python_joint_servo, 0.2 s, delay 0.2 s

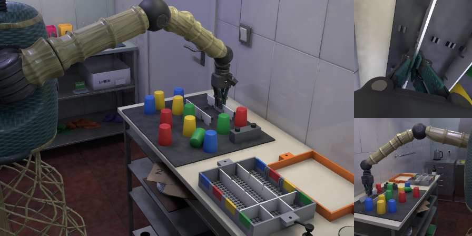R joints 110 -16 22 55 -18 -56 111, 905 155 50, 0 0 -100, -98 -21 0, 3. Torso joints 687. Base. Camera 227 -1512 841, 25 87 -44, 96 -27 1
arm.servo_j([1.917, -0.284, 0.378, 0.959, -0.316, -0.979, 1.935])
arm.gripper.move(0.003)
torso.move(0.687)
base.move(0.000, 0.000, 0.000)

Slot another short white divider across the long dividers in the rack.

arm.servo_j([2.028, -0.242, 0.420, 1.026, -0.320, -1.027, 1.897])
arm.gripper.move(0.000)
torso.move(0.688)
